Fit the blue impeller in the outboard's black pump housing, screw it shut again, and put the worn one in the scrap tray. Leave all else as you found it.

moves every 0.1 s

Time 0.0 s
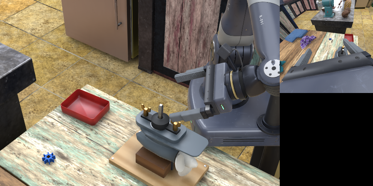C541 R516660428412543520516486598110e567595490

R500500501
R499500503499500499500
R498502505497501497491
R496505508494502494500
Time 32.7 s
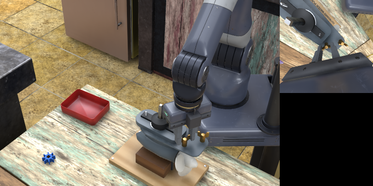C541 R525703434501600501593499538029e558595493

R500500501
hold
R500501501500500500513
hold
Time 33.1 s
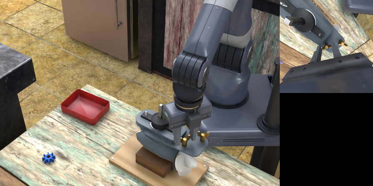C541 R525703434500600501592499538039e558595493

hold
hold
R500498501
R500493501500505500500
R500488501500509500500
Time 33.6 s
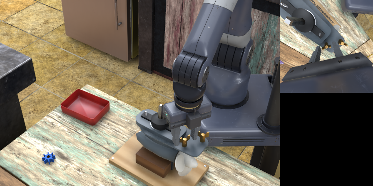C541 R525702433500600501594499535042e558595494

R501486501500511500500
R500487501500515500500
R500492501500530500500
R500497501501546501500
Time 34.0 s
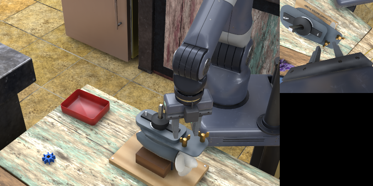C541 R525697434501600501600499508042e560595496

R500499501501554501500
R500500501501555501500
R500500501500555501500
R500500501500555501500
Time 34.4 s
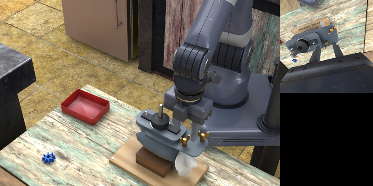C541 R525697433500600501574500433042e560595496

R500499501501556500500
R500499501501556500500
R500499501501556501500
R500500502500556501500
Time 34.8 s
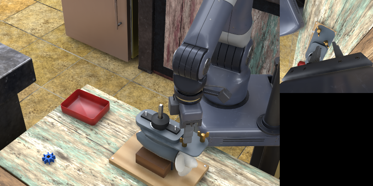C541 R525697434501600501500501400042e560595496

R500500501500556501500
R500499501501555501500
R500499501501555501500
R500500501501553501500
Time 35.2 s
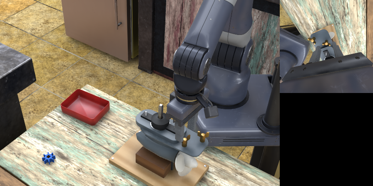C541 R525697434500600501426501432042e560595496

R500500501500544500500
R500499501500533500500
R500495501498519501500
R500489500496510502500
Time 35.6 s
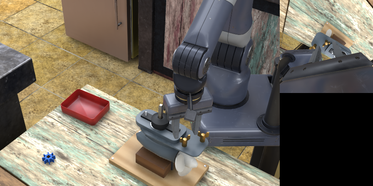C541 R525697434501600500403501475042e560594497

R499482500494508504500
R497476500491511505503
R496476502489513505500
R494479505488514505500
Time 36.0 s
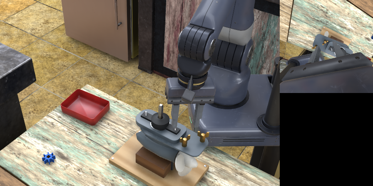C541 R524687433493599488401492493045e566593507

R491483508488514504500
R490487511488515503506
R488491513488515502500
R487494515487514502505
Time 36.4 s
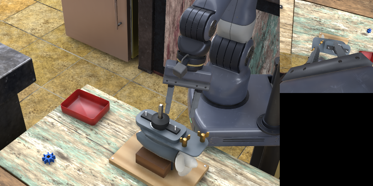C541 R520682438484595472402488517051e573594519

R486496516487514501500
R485497517487514501504
R484499517487514500500
R485501517487513500503
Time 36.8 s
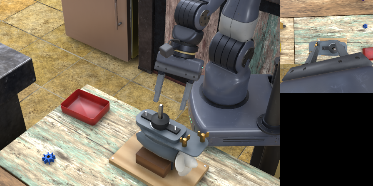C541 R514680445475587458408493539060e582596525

R487509515486511500500
R490518511486509501500
R493527506489505502500
R497532502492502504500
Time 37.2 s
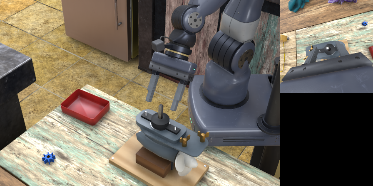C541 R510688449468578446414501551063e585596523

R499531500495501503500
R499525501498500502500
R499517501
R500510501
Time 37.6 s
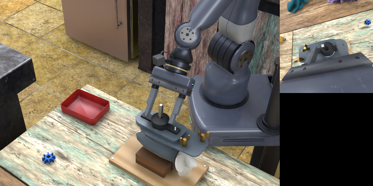C541 R509699449466574443414500551063e577594517

R500505501
hold
hold
hold
hold
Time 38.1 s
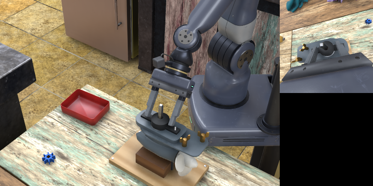C541 R509700450466574443414500551063e575594516

hold
R500499499
hold
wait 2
R501500501
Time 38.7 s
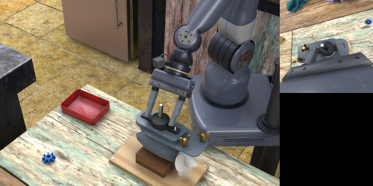C541 R509700449466574443414500551063e575594516

R501500501500500500460
R501500501500500500460
R500499501500500500460
R500499501500500500460
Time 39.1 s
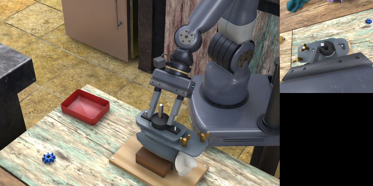C541 R510700449466574443414500551050e575594516

R500500500500500500490
R500500500500500500490
R500499500500500500490
R500498501
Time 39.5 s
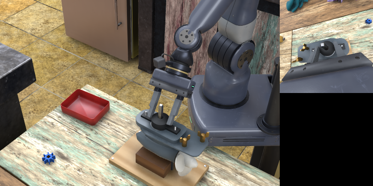C541 R509700449466574443414500551049e576594516

R500495501
R500491500
R500488500
R500487501
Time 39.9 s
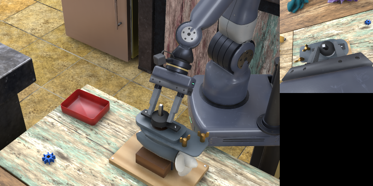C541 R510698449466574443414500551049e579594518

R500487501
R500490501
R500494501
hold
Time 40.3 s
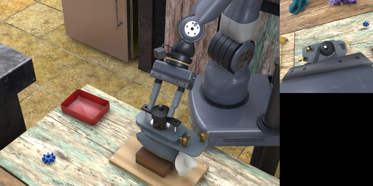C541 R510693449465574443414500551049e582595521

R499499500
hold
hold
R500494501
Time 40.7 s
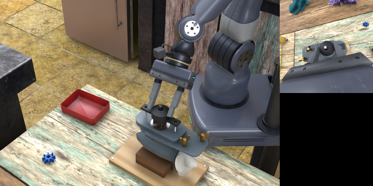C541 R509692449465574443414500551049e582595521

R500486501
R500473500
R498465500
R486466503500501500500
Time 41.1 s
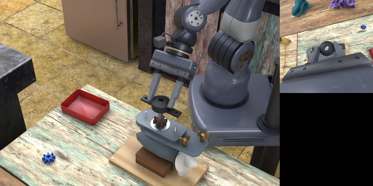C541 R509684449465574443414500551049e589597526

R471474506500503499500
R457485507500504499500
R449497508500504500500
R447508509500505500500
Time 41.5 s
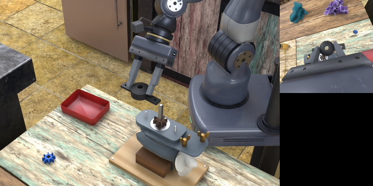C541 R496675452464575444416501555049e583595517

R449517509500506500500
R454527508500506500500
R460536507500505501500
R467542507500505501500
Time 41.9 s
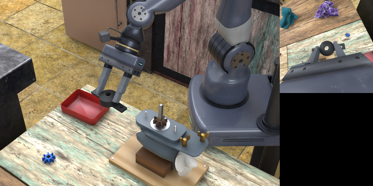C541 R473686456460575447421501562049e561593508

R472546506500505500500
R475549505500505500500
R477550505500505500500
R479550505500505501500
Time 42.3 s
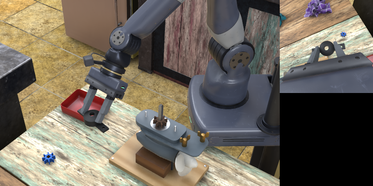C541 R461707458457575450426502567049e538598502

R481549505500505501500
R482549505500505500500
R484547504500504500500
R490545503
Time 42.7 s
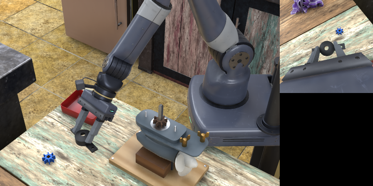C541 R453728459454575453430502572049e517609496

R496540502500501501500
R500533501
R501525501
R500515501
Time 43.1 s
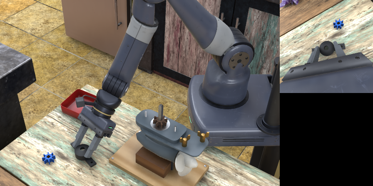C541 R451744460453575453431502572049e505620493

R500507501
hold
R502501500
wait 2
R502500500
R502500500499500499513
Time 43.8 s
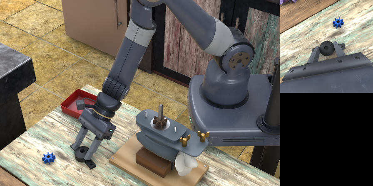C541 R451745460452575454431500572049e504621493

hold
R501499500
hold
hold
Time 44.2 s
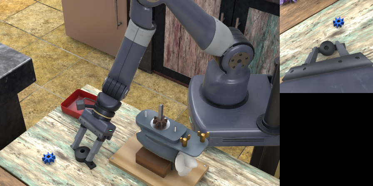C541 R451745460453575453431502572062e504621493

R501495500
R501490500
R501479501
R501468501
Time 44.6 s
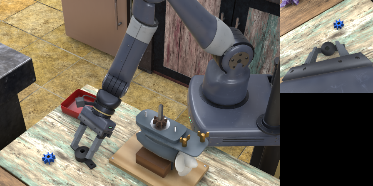C541 R451742460453575453431502572062e507618494

R502459500501497499500
R504455499502493499500
R506453499502491499500
R507454499502489499500
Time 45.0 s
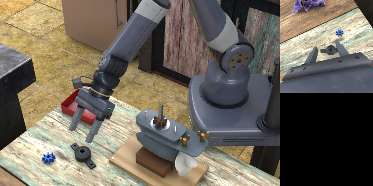C541 R453722459457576451425501566062e522606498

R507454499502487498500
R508451499502486498500
R512449499503485498497
R518449498502483499500
